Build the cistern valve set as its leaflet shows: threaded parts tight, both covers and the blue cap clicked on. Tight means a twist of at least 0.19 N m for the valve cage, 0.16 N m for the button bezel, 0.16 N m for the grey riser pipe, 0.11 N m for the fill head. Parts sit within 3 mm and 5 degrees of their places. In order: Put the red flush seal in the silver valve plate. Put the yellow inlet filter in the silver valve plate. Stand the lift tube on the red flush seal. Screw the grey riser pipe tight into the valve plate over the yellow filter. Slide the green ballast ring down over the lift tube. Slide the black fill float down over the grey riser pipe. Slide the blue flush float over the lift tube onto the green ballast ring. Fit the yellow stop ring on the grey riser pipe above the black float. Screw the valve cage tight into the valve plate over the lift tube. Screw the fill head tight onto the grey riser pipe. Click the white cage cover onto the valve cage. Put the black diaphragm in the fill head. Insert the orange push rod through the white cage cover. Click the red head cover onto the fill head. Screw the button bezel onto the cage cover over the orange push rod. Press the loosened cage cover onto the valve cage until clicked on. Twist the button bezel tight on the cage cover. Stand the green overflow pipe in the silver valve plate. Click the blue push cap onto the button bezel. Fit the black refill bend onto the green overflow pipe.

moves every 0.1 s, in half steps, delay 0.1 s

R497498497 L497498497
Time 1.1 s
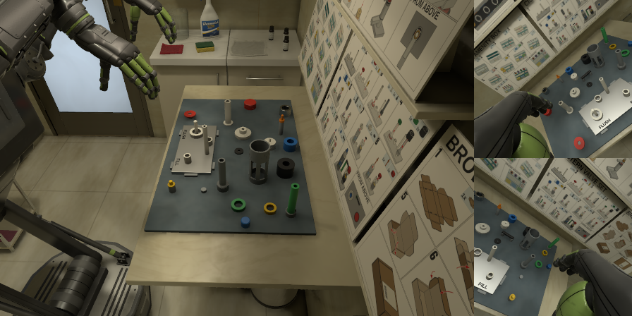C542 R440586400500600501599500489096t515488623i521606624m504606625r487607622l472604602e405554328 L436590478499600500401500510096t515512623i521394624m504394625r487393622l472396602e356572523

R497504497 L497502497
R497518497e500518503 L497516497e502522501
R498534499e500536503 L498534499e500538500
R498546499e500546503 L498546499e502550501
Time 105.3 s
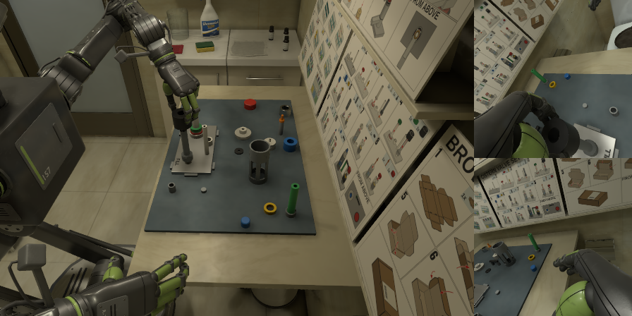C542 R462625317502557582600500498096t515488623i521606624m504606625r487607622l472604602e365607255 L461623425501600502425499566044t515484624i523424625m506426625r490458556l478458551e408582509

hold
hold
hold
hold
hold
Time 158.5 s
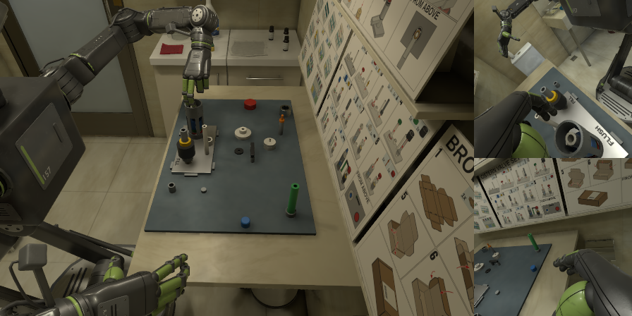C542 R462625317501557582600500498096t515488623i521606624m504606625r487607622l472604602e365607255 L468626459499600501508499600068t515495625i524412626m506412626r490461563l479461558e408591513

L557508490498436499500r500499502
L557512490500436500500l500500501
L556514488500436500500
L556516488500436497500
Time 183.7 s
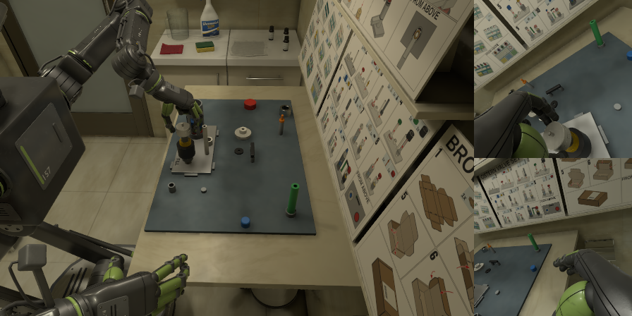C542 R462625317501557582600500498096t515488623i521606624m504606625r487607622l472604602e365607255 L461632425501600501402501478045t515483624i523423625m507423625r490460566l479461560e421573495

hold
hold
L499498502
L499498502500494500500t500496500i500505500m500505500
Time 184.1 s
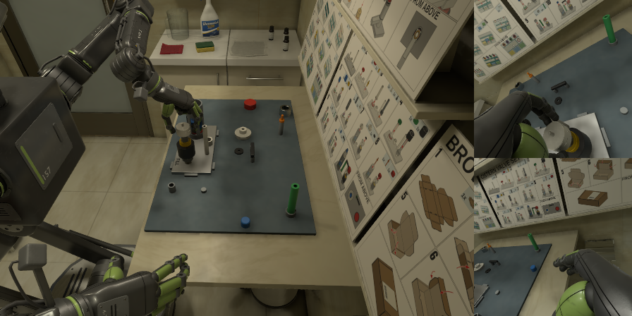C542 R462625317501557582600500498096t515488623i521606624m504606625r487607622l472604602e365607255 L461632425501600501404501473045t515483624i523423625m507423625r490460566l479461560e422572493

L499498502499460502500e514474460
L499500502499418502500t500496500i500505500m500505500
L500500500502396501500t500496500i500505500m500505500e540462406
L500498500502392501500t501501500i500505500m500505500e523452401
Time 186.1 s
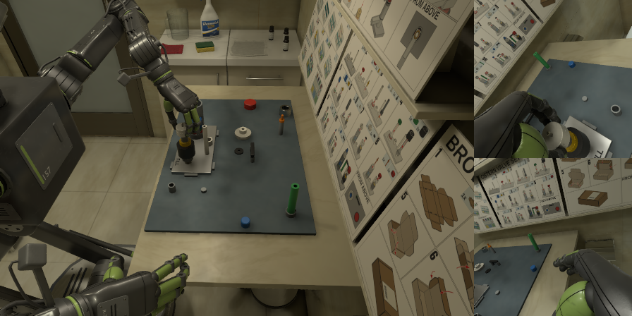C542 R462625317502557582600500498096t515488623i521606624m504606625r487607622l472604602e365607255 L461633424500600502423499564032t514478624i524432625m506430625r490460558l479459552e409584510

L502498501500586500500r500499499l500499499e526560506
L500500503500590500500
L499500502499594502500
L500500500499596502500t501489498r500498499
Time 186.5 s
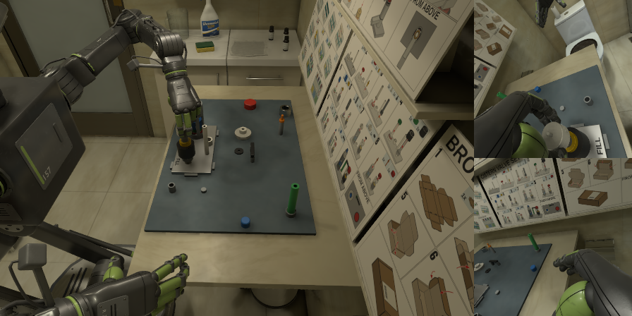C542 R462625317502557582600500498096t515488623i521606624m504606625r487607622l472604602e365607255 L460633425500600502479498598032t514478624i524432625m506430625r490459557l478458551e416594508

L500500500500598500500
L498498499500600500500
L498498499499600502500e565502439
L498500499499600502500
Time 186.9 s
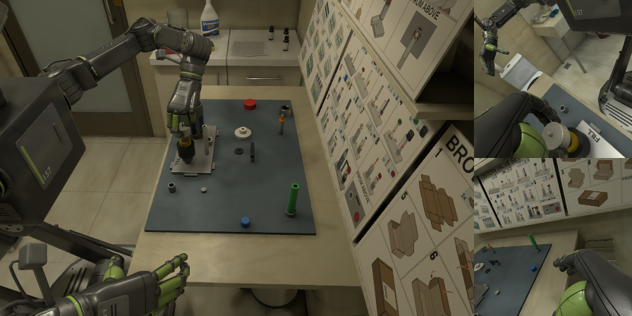C542 R462625317502557582600500498096t515488623i521606624m504606625r487607622l472604602e365607255 L460633425500600501551499586033t515479624i524432625m506431625r490457556l478458551e429596498

L497500497500592500500
L497498497502556501500
Lt498488498m500504499
hold
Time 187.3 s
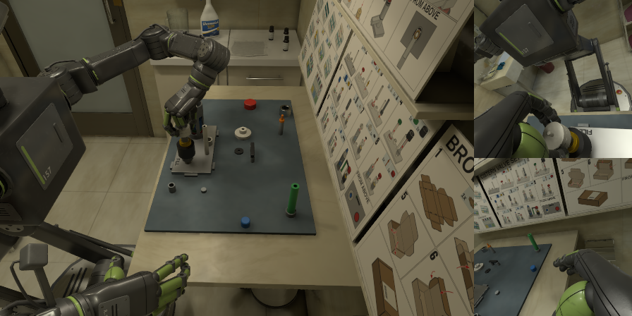C542 R462625317501557582600500498096t515488623i521606624m504606625r487607622l472604602e365607255 L460633425500600500587500549033t517479624i524432625m506431625r490457556l478458551e437597489

hold
L497498500500500500500
Lt497488498
hold
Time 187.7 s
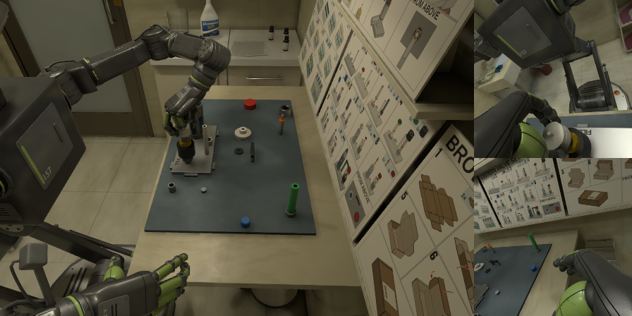C542 R462625317501557582600500498096t515488623i521606624m504606625r487607622l472604602e365607255 L460633425500600500587500549033t516479624i524432625m506431625r490457556l478458551e437597489

hold
L497498497503526500500t498490498i499504499m500503499
L497498497503542500500t499496500i500501500m500501500
L498498496501494498500t501501500i500499500m500499500
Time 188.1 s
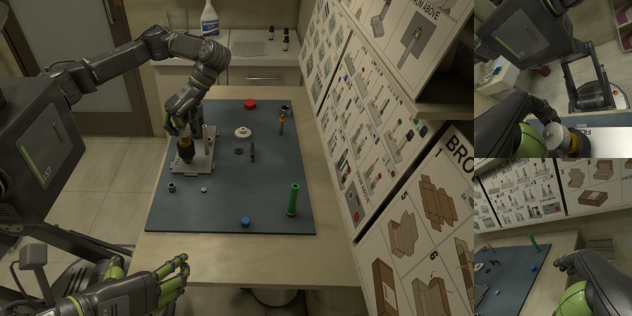C542 R462625317501557582600500498096t515488623i521606624m504606625r487607622l472604602e365607255 L460633425500600501592500538033t515479624i524432625m506431625r490457556l478458551e439597486

L497498497501434498500t500503500i500497500m500497500e469498545
L496496502500404500500t501505500i500495500m500494500
L496496505500398500500t501505500i500492500m500493500r500501502l500500502e439494569
L499498504500396500500t501503500i500494500r500502506l500501503
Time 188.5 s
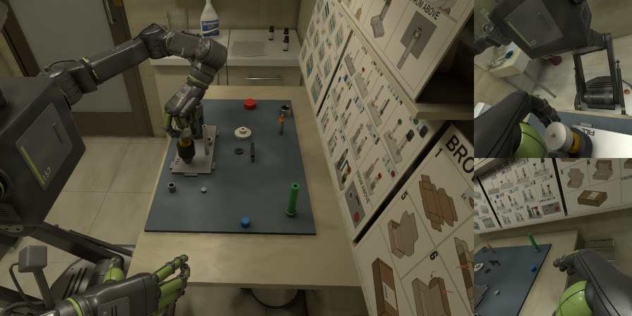C542 R462625317502557582600500498096t515488623i521606624m504606625r487607622l472604602e365607255 L460633424500600501565499576041t515484625i524428626m506427625r490457556l478458551e430597498

L499500502500396500500t500499500r500501505
L499500502500396500500r500501503l501502505e433486551
L499498502498398499500r500502503l500501503
L499496502498402499500r500502504l500500503e447474527
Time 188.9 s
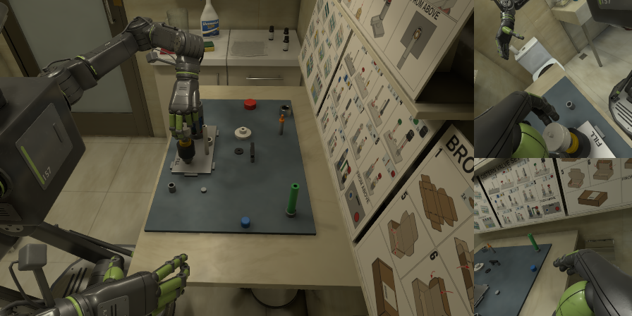C542 R462625317501557582600500498096t515488623i521606624m504606625r487607622l472604602e365607255 L460633424500600502492498600046t515484625i524423625m506423625r490459561l478460556e416594509

L499498502498408499500r500501503l500500502
L502498501500412500500r500500502
L502498501500414500500r500499501e493464492
L500498500501414498500r500499501l501500501
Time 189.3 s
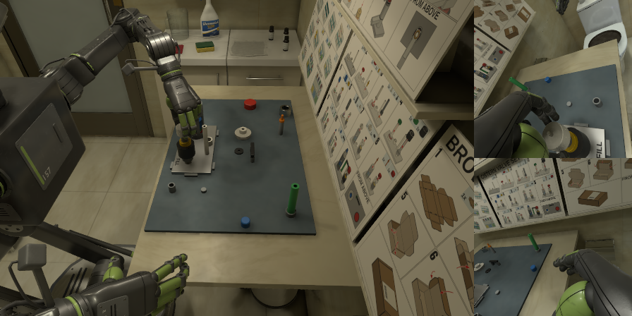C542 R462625317501557582600500498096t515488623i521606624m504606625r487607622l472604602e365607255 L461633425500600502430499572045t515483625i524423625m506423625r490461565l478460558e411588510

L499498502500410500500r500499501
L502498501500406500500l500501501
L502500501500402500500l500501501e546436434
L500500503501408498500
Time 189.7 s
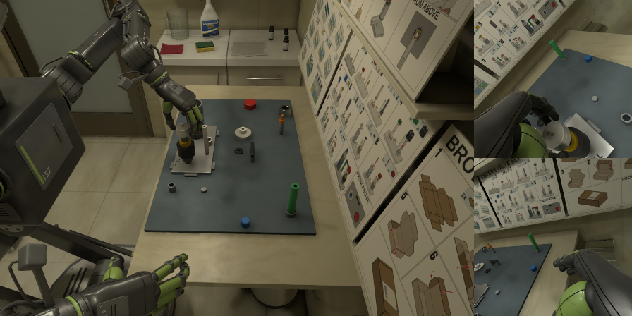C542 R462625317501557582600500498096t515488623i521606624m504606625r487607622l472604602e365607255 L461633425500600501402500521045t515483625i524423625m506423625r490460566l479460559e415580504

L500498503501444498500
hold
hold
hold
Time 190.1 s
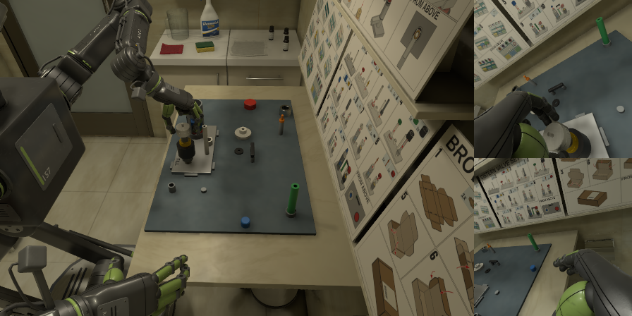C542 R462625317501557582600500498096t515488623i521606624m504606625r487607622l472604602e365607255 L461633425501600501403501478045t515483625i524423625m506423625r490460566l479461560e421572494

hold
L498498499500454500500t500495500i500505500m500505500e522472454
L499498502499408502500
L500498500500392500500t500494500i500505500m500505500e542460403
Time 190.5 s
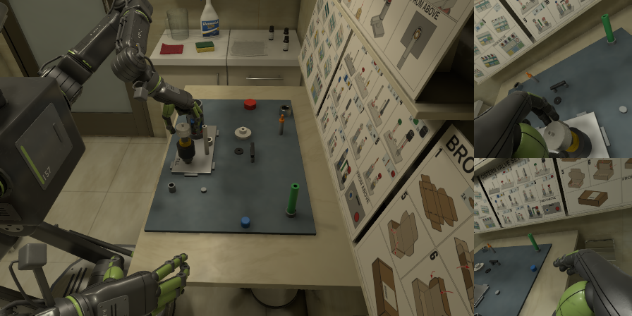C542 R462625318501557582600500498096t515488623i521606624m504606625r487607622l472604602e365607255 L461633425500600501410501456041t515482625i524425625m506425625r490460566l479461560e425568486

L500500500502390501500t500500499i500505500m500505500e525452399
L497498503502390501500t500501500i500505500m500505500e509448399
L497498503501406498500i500506500m500501500e503462420
L497498503501478498500t500498500i499501500m500501499
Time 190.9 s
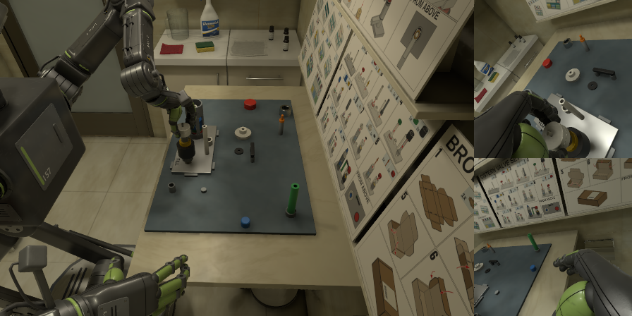C542 R462625317501557582600500498096t515488623i521606624m504606625r487607622l472604602e365607255 L461633425500600501461501408036t515480624i524430626m506429626r490460566l479461560e429560470

L497500503500554500500t501493499i499502499m500503498r500500499l500500499
L497500503499588502500t501491498i499503498m500505498r500500497l501500497e476504558
L499498502500596500500t500493499i500504499m500503499e477518574
L499498502500596500500t499492499m500503500r500500497
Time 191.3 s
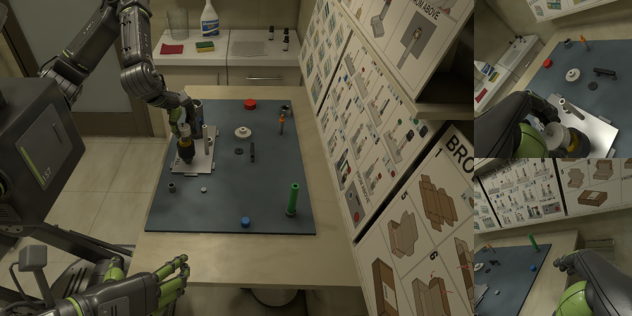C542 R462625317501557582600500498096t515488623i521606624m504606625r487607622l472604602e365607255 L461633425500600501437501422033t516479624i524431625m506430625r490460564l479461558e425560477

L499498502500596500500i499504499r500500497l501500497
L497498500498596499500t499491498m500504499
L497498500498596499500t499490498i499506499m500505499r500500497e457556591
L497498500500596500500r500500497l500500498
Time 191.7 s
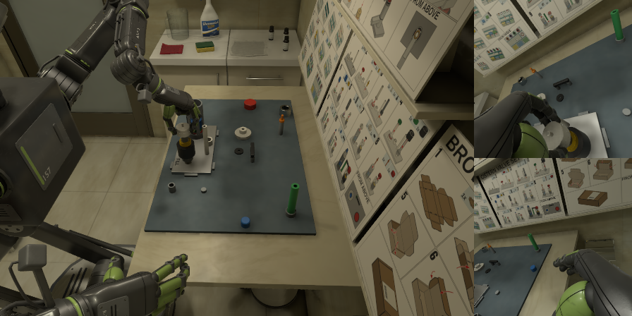C542 R462625317501557582600500498096t515488623i521606624m504606625r487607622l472604602e365607255 L461633425500600501401500483033t515478624i523431625m506430625r491460561l480461555e417571497

L497498500500594500500l500500498
L499498502497592500500e462558554
L499498502497588500500r499499498l500499498
L497498500497586500500
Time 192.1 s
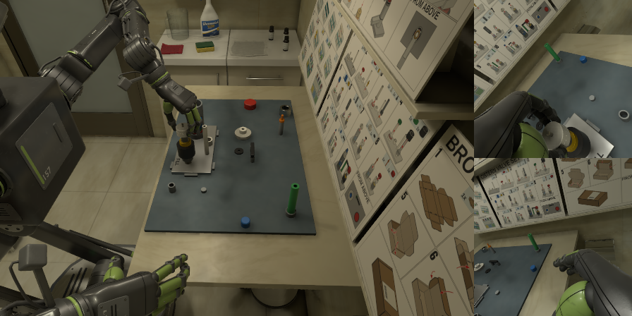C542 R462625317501557582600500498096t515488623i521606624m504606625r487607622l472604602e365607255 L461633425500600502414499551032t515479624i524432625m506430626r491460558l479461553e410583509

L497498500499584502500e506548515
L499500502500586500500e527562504
L499500502500590500500r500498499l500499499
L497498500500584500500
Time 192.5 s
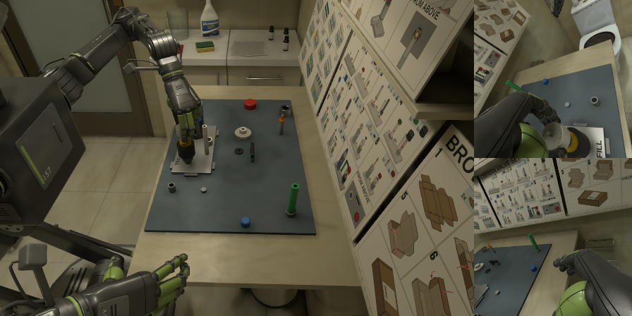C542 R462625317502557582600500498096t515488623i521606624m504606625r487607622l472604602e365607255 L461634425500600502462498593032t514479624i524432625m506430626r490459557l479460552e414594510

L498498499500566500500
L498498499500552500500
L497498500500546500500i500504499l500499500
L497498500500546500500
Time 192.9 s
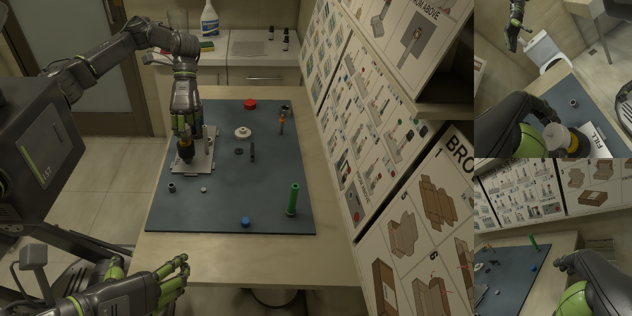C542 R462625317501557582600500498096t515488623i521606624m504606625r487607622l472604602e365607255 L460634424500600501510499600033t515479624i524432625m506431625r490457556l478459551e421597506

L497498500500546500500
L497498500500536500500
L498498499500518500500
hold
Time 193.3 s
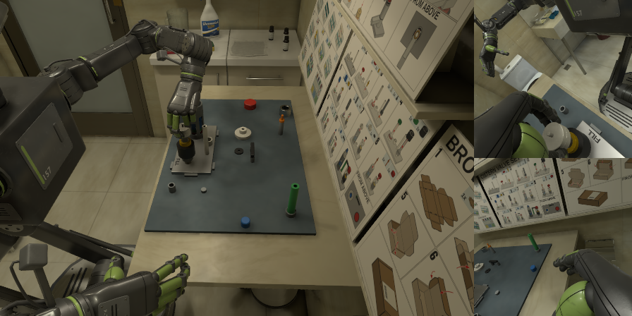C542 R462625317501557582600500498096t515488623i521606624m504606625r487607622l472604602e365607255 L460634424500600501538499593032t515480624i524433625m506432625r490457556l478458551e426598502

L497498500
hold
L497498500501510498500t500487498i499504499m500504498
L499498502501530498500e518494481
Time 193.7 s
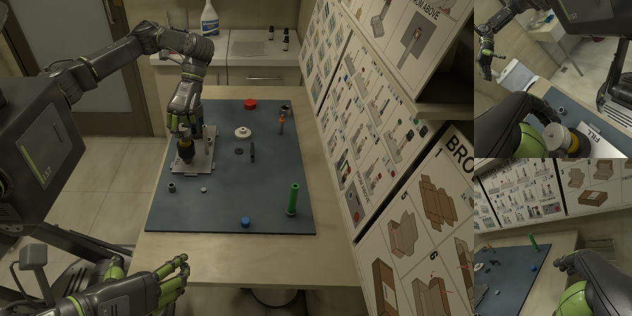C542 R462625317501557582600500498096t515488623i521606624m504606625r487607622l472604602e365607255 L460634424500600501542499591032t515480624i524433625m506431625r490457556l478458551e427598501

L499498502500544500500t500488498
L498498499502548501500t500488498
L498498499500548500500t500487498i499505499m500505499
L497498500500548500500
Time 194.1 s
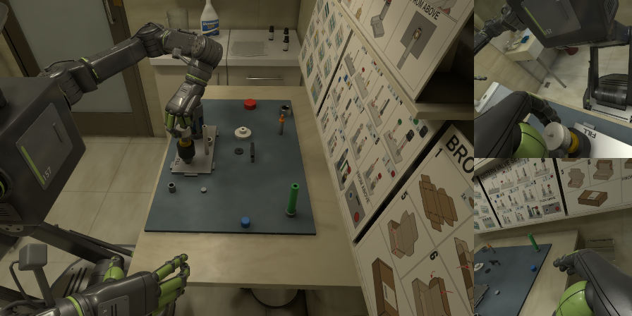C542 R462625317501557582600500498096t515488623i521606624m504606625r487607622l472604602e365607255 L460634424500600501567499574032t515479624i524432625m506431625r490457556l478458551e431598496

L497498500500538500500t499487498e520492472
Lm500505498
L496498499501504498500
L497498500
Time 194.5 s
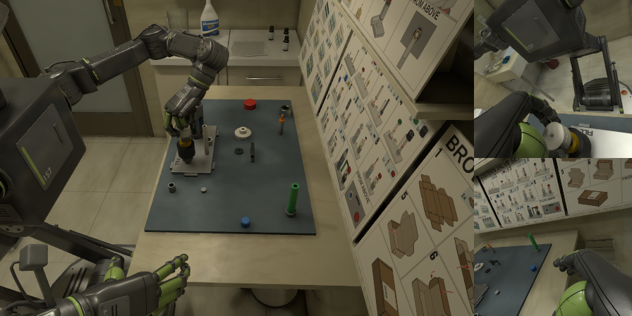C542 R462625317501557582600500498096t515488623i521606624m504606625r487607622l472604602e365608255 L460634425500600501581500558032t515479625i524432625m506432625r490457556l478458551e435597491

hold
L498498499500512500500
L498498499500532500500
L499498502500546500500
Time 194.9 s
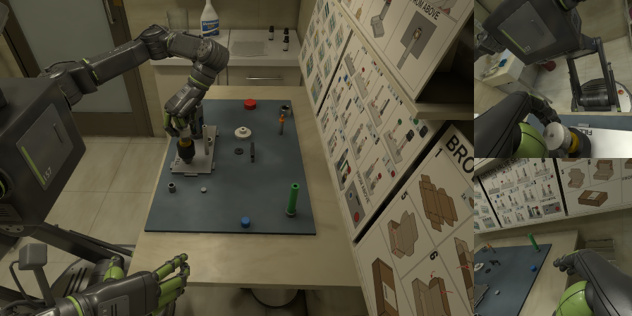C542 R462625317501557582600500498096t515488623i521606624m504606625r487607622l472604602e365608255 L460634425500600501588500548032t515479625i524432625m506432625r490457556l478458551e437598489

L497498500500552500500
L498498499501542498500t498487497i500505499
L498498499501520498500
hold
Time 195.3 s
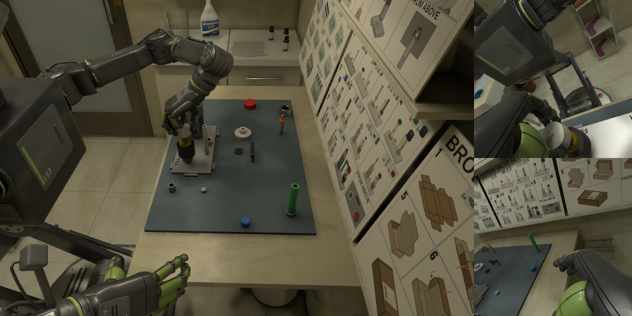C542 R462625317501557582600500498096t515488623i521606624m504606625r487607622l472604602e365608255 L460634425500600501598500522032t516479625i524432626m506431625r490457556l478458551e441598483

hold
L497498500500502500500t498491498i499504499m500504499
L497498500500496500500t499497500i500501500m500501500
L497496500501458498500t500501500i500499500m500499500e483494527
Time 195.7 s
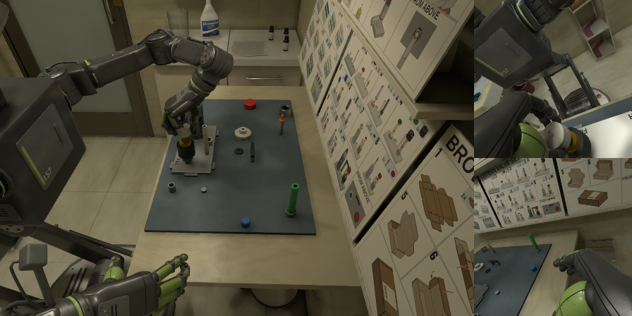C542 R462625317501557582600500498096t515488623i521606624m504606625r487607622l472604602e365608255 L460634425500600501598500522033t515479625i524432626m507431625r490457556l478458551e441598483

L497496500501418498500t500503500i500496500m500497500
L497496503500400500500t501504500i500495500m500494500e449496569
L497498503500398500500t501505500i499492500m500493500r500501502l500502504
L499498502500398500500t500503500r500502506l500501503
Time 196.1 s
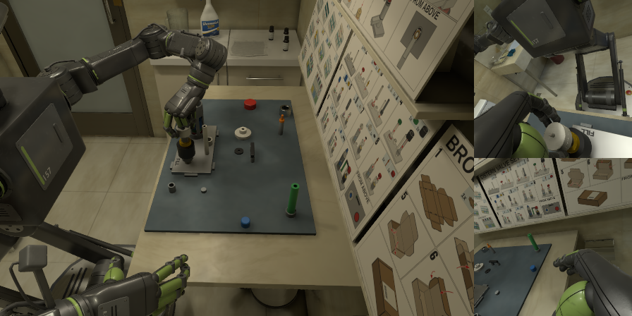C542 R462625317501557582600500498096t515488623i521606624m504606625r487607622l472604602e365607255 L460633424500600502563499578043t515484625i524426626m507426625r490458557l478459551e431597496

L500500503498404499500t500500499i499497500r500501504l501502506e437492559
L500498503498440499500t500498500r500501503l501500503
L499498502498478499500r500500502l500500503
Ll500500502
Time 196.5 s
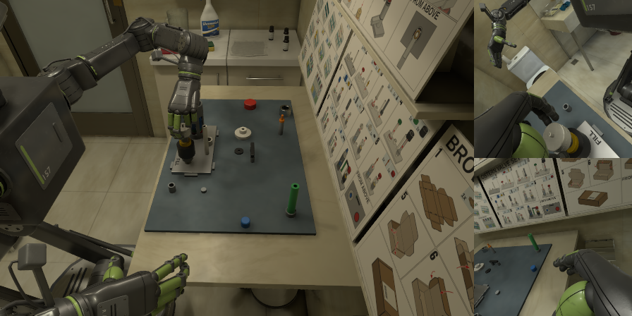C542 R462625317502557582600500498096t515488623i521606624m504606625r487607622l472604602e365607255 L460633424500600501522499598045t515484625i524423626m507423625r490459562l478460556e423596504

Lr500500502
L499498502r500500502
Lr500500502l500500501
L497498503r500500502
L497498503r500500502
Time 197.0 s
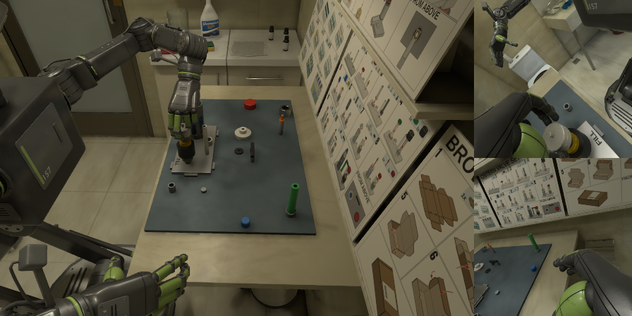C542 R462625317501557582600500498096t515488623i521606624m504606625r487607622l472604602e365607255 L460633424500600501522499598045t515483625i524423626m507423625r490459564l478460558e422596504

L497498503
Ll501501501
hold
L499498502
L499498502500476500500t500494500i500506500m500505500
L502498501500436500500
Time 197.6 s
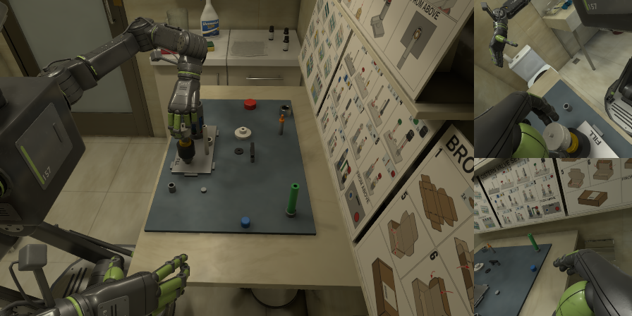C542 R462625317501557582600500498096t515488623i521606624m504606625r487607622l472604602e365607255 L460633424500600501515499599043t515482625i523424626m507424625r490459566l479461560e421596506

L500498503500412500500i500506500m500505500
L497498503500408500500t500500499i500506500m500505500e454480525
L497498500500410497500i500503500m500505500
L498496499500410497500t500497499i500502499m500501499
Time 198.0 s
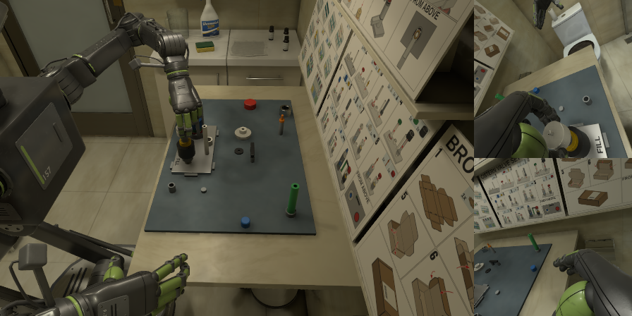C542 R462625317501557582600500498096t515488623i521606624m504606625r487607622l472604602e365607255 L461633425500600502450498587035t515480624i524430626m507429626r490459566l479461560e412593511

L500496503498424499500t501492499i499503499m500502499r500500499l500500499
L500498503499484502500t501487498i499505498m499504498r500500497l500500497
L500500503499546502500i499507498m499506498l501500497e502510501
L502500501500560500500r500500497
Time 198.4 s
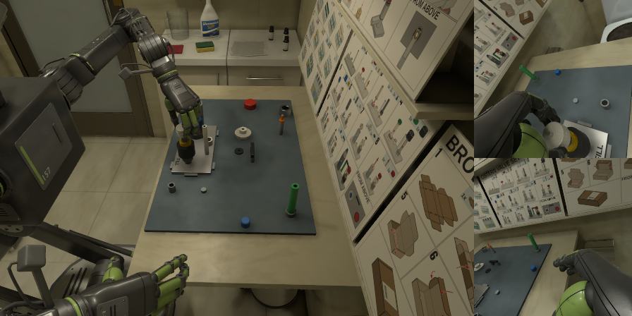C542 R462625317502557582600500498096t515488623i521606624m504606625r487607622l472604602e365607255 L461633425499600502438498578033t516478624i524430625m506429625r490459564l479461557e411592511

L500498500498546499500r500500497l501499497
L500498500498536499500t499489498i499506499
L499498502500532500500t498489498r500500497
L499498502500522500500t497489498r500500497l500500498
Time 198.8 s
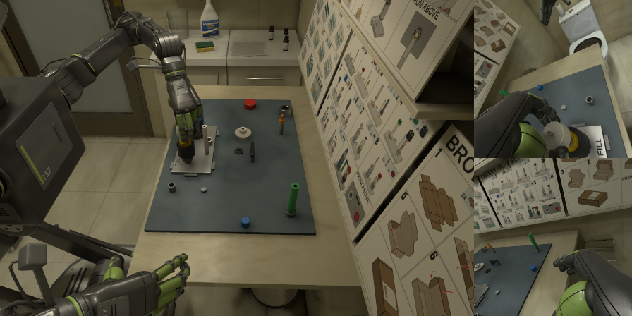C542 R462625317501557582600500498096t515488623i521606624m504606625r487607622l472604602e365607255 L461634425500600501461499592032t517478624i524431625m506430625r490459561l479460555e413594511

L500498500
Lt496489498m501504499r500499497l500500498
hold
hold
Lt496489498i500506499r499499499l500499499
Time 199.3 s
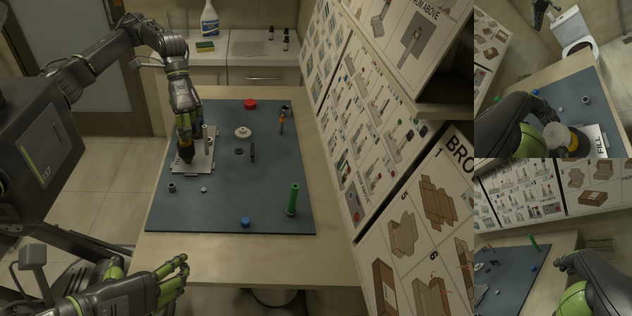C542 R462625317501557582600500498096t515488623i521606624m504606625r487607622l472604602e365607255 L461634425500600501467499595032t517478624i523431625m506430625r490459557l479460552e414594510

L499498502500512500500
L499498502500532500500
L500498500499534502500t495489498r500499499l500499499
L500498500499518502500
